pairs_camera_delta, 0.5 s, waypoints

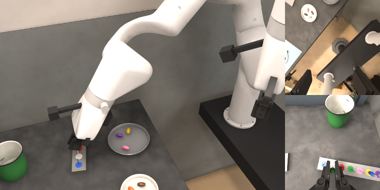R -185 127 782, -48 77 43, -33 -61 72, 11. L 252 8 579, 0 77 64, 46 -57 68, 89. Camera 678, 0 -77 -64

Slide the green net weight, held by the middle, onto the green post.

R: position x=-9 y=-34 z=+48 rotation rx=-0.1 ry=-0.1 rz=-0.1 grip=-11 | L: position x=+0 y=+0 z=+0
